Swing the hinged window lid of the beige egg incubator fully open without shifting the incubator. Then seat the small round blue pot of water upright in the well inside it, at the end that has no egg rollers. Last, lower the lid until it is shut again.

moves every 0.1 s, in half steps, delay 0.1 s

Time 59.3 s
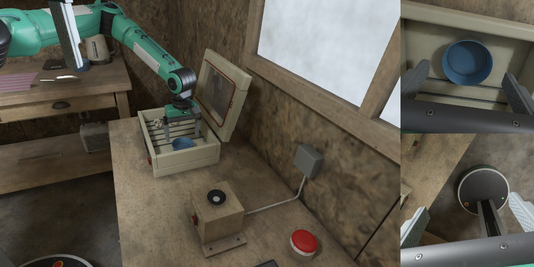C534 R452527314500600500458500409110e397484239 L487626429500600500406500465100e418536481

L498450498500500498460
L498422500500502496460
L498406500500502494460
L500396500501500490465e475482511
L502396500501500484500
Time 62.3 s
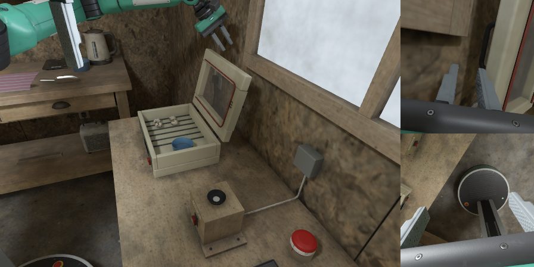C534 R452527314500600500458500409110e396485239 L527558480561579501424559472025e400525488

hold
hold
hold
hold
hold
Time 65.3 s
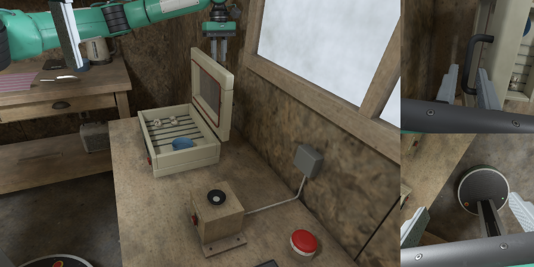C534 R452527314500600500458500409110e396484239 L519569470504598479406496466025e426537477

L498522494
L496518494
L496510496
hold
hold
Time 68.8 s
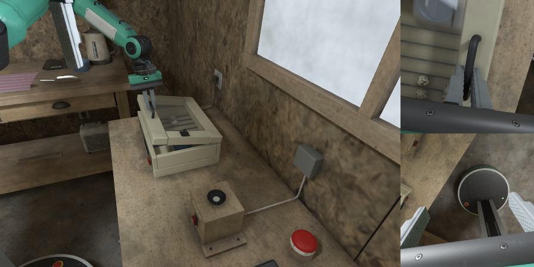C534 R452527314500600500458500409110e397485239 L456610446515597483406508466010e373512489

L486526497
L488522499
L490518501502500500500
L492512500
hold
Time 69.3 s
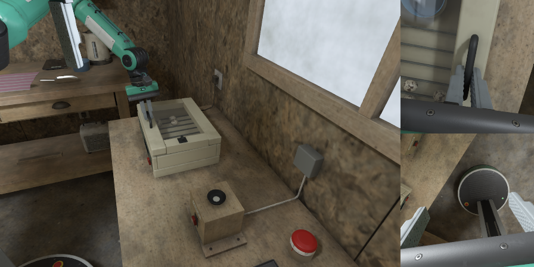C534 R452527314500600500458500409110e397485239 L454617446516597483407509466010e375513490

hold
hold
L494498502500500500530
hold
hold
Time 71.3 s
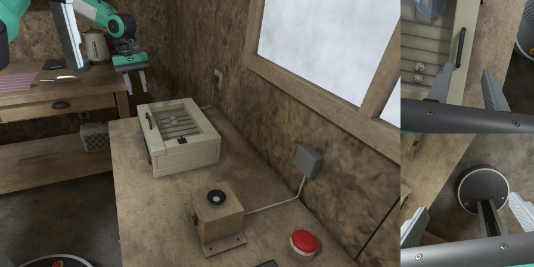C534 R452527314500600500458500409110e397485239 L447590446516597483407509466040e356506486

hold
hold
hold
hold
hold
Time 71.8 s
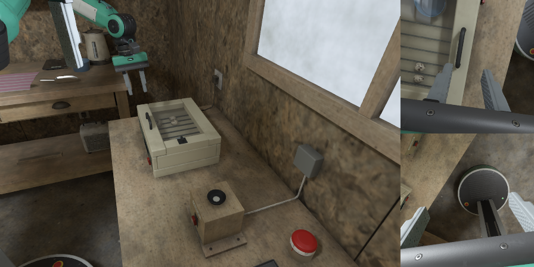C534 R452527314500600500458500409110e397485239 L447590446516597483407509466040e356506486

hold
hold
hold
hold
hold
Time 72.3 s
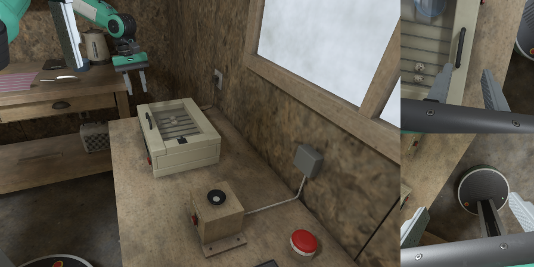C534 R452527314500600500458500409110e397485239 L447590446516597483407509466040e356506486

hold
hold
hold
hold
hold
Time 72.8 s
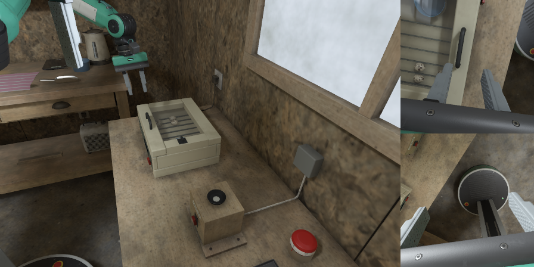C534 R452527314500600500458500409110e397485239 L447590446516597483407509466040e356506486

done
